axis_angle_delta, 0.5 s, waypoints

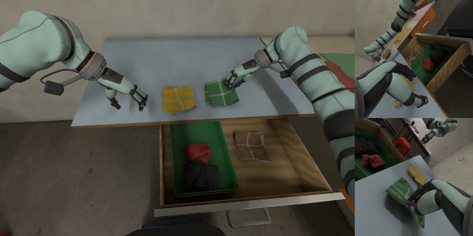R 636 -271 176, 7 9 -99, -1 100 9, 0, tips 14 34 103, 17 46 105, 2 43 104. L 498 97 249, 0 0 -100, 9 100 0, 51, tips 13 -8 104, 17 -71 105, 4 -71 105. Base. Head -5 38. Camera 228 -8 567, 57 -7 -82, -8 -100 2

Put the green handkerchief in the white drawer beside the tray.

right position: -0.8 0.5 4.9; rotation: -1.00 -0.04 -0.01 2.9; thumb: 0.3 2.9 -1.6; index: -0.1 -2.2 -1.1; middle: 0.2 -0.8 -0.4
left position: 0.0 0.0 0.0; gripper: 5.1; thumb: 0.0 0.1 0.0; index: 0.0 0.0 0.0; middle: 0.0 0.0 0.0
base: 0.0 0.0 0.0
